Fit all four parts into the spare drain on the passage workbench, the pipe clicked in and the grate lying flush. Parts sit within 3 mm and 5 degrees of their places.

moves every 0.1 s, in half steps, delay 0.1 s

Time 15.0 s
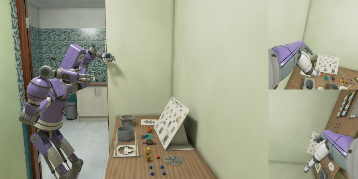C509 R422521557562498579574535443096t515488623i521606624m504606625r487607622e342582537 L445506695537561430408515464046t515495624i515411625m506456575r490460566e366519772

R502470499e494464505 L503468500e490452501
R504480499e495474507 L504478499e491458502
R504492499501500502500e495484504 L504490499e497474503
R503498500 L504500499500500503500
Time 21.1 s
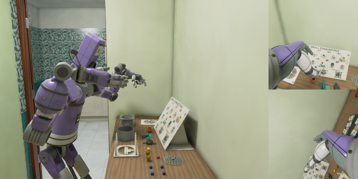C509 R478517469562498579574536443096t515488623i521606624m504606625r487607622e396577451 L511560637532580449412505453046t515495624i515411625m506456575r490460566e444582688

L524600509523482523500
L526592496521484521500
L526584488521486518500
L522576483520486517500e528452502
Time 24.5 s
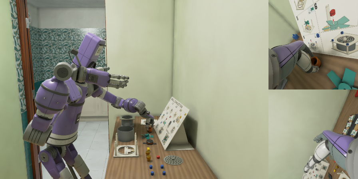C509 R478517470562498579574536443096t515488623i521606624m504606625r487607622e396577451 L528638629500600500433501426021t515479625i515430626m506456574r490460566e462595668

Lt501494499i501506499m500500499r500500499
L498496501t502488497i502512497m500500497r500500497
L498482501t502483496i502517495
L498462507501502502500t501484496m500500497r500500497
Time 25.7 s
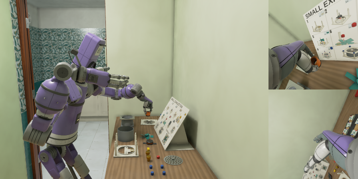C509 R478517469562498579574536443096t515488623i521606624m504606625r487607622e396577451 L524604641500600500417500445017t515477624i515432625m506456566r490459557e455573685

L459458568500528500500m500499498r500499499
L452482566501526502500e385336550
L440496565500526503500e374318526
L426500567498528501500r500499499e364332497
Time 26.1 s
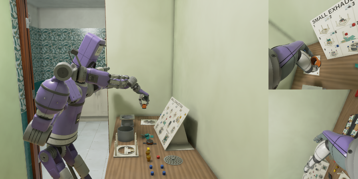C509 R478517470562498579574536443096t515488623i521606624m504606625r487607622e396577451 L514596656499600501406500465018t515477624i515432625m506455563r490458556e433543696

L413504568497528500500e364362478
L407520558497528500500e383398467
L413538544497526500500e410434470
L426562530500524500500e442474482
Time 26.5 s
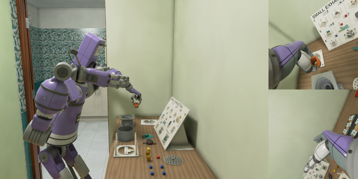C509 R478517469562498579574536443096t515488623i521606624m504606625r487607622e396577451 L496600668500600500401500484018t515477624i515432625m506455563r490457555e409520691

L438570520500520500500e462500493
L448566514500516500500e476512500
L458554510498510501500e483516505
L470542508500506503500
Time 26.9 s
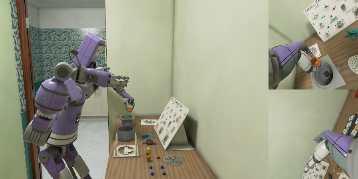C509 R478517470562498579574536443096t515488623i521606624m504606625r487607622e396577451 L485613671500600500400500496018t515477624i515432625m506455563r490457555e402522690

L481530506
hold
L497504500
hold
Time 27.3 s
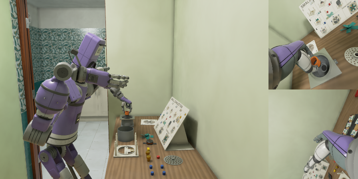C509 R478517470562498579574536443096t515488623i521606624m504606625r487607622e396577451 L482617672499600500400499497018t515477624i515432625m506455563r490457555e401524691

hold
L500530500509500495500
L499560498519500491500
L500570494523500493500
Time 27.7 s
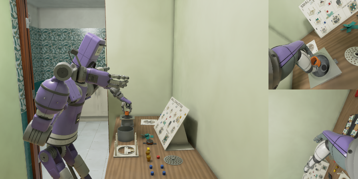C509 R478517469562498579574536443096t515488623i521606624m504606625r487607622e396577451 L482621672501600504400501497018t515477624i515432625m506455563r490457555e400532694

L502560493521500497500
L502546493516500500500
L502534493511500501500
L500524497
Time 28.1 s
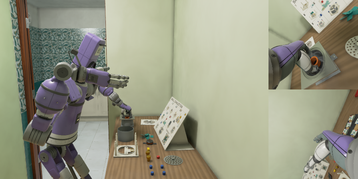C509 R478517469562498579574536443096t515488623i521606624m504606625r487607622e396577451 L482632671503599517400504497018t515477624i515432625m506455563r490457555e405542697

L499516498503500500500
L500510497
L500506494
L503504495
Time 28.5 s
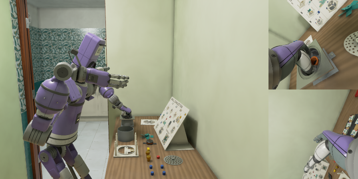C509 R478517470562498579574536443096t515488623i521606624m504606625r487607622e396577451 L482636671503598519400504497018t515477624i515432625m506455563r490457555e407544697

L502502496
L499502498497500500500
L496502501492500499500
L498502507484500500500
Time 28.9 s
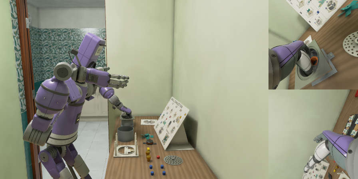C509 R478517470562498579574536443096t515488623i521606624m504606625r487607622e396577451 L482636670503598518400504497018t514477624i515432625m506455563r490457555e407544697

L499502511482500500500
L501502513479500500500
L499502511479500497500
L500502506486500499500
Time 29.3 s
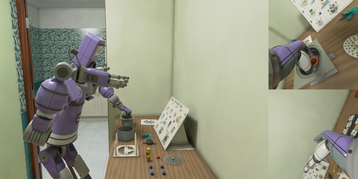C509 R478517470562498579574536443096t515488623i521606624m504606625r487607622e396577451 L482636672503600504400503497018t514477624i515432625m506455563r490457555e404542697

L500500503494500500500
hold
Lt502484497
Lt502488498i502513497
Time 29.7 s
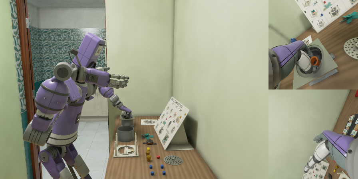C509 R478517469562498579574536443096t515488623i521606624m504606625r487607622e396577451 L482637672504600500400504497018t514477624i515432625m506455563r490457555e404541697

Lt500496499i500504499
L503502500t499500500i500499500
L503502500501500504500t499501500i500499500
L501500502501500507500t500502500i500499500
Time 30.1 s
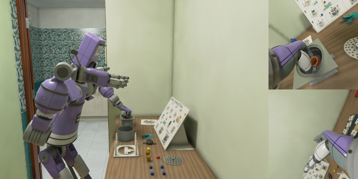C509 R478517470562498579574536443096t515488623i521606624m504606625r487607622e396577451 L483637672503600500400503497020t514478624i515431625m506455563r490457555e405541697

Lt500502500i500498500
Lt500503500i500497500
L499498498
L499492498
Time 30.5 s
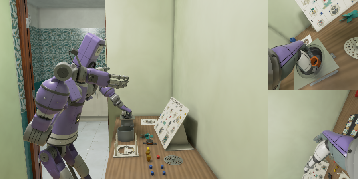C509 R478517470562498579574536443096t515488623i521606624m504606625r487607622e396577451 L483637672500600500400500497023t514480624i515428625m506455563r490457555e406540697

L499482498
L500476500i500498500m500500501r500500501
L500482500t501500500m500501505r500501505
Lm500502507r500502507
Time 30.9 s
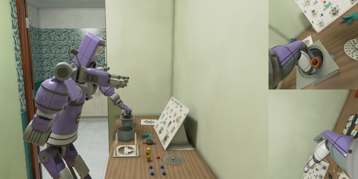C509 R478517469562498579574536443096t515488623i521606624m504606625r487607622e396577451 L482633672501600500400501497026t514482624i515426625m506455564r490457556e405537696

L500500500m500501507r500502507
Lm500500506r500501505
Lt500497500i500502500r500500504
L500498500498500501500t500495500i500505500r500500502
